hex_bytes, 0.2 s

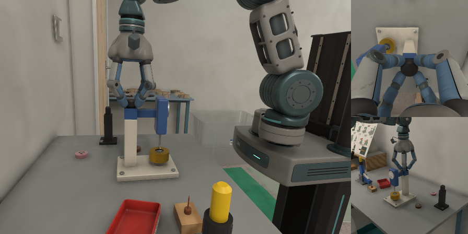R -108 98 541, -1 100 0, -86 -1 52, 30, tips 0 -25 157, 25 0 157, 0 24 156, -24 0 156. Base. Camera 297, 2 25 97, 100 -6 0

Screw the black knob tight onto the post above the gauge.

800800800800800800EE08008937AA72A80076F80072E7798D4800779800800800
